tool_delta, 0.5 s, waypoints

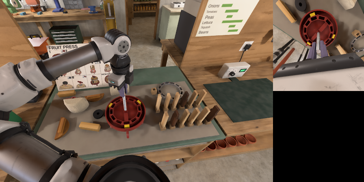R -58 372 350, 0 100 0, 45 0 89, 13. Base. Camera 1467, 0 72 69, 100 0 0

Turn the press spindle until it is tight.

R500500500500500634493 B500500500
